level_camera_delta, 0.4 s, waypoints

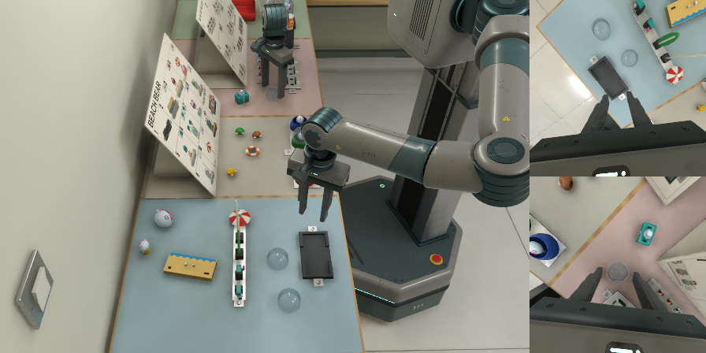R 35 1025 1399, 0 100 0, -63 0 78, 72. L 122 934 787, 0 100 0, -90 0 44, 42. Base. Camera 1061, 1 72 69, 100 -1 0

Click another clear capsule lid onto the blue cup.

R500520500500500500500 L500500499
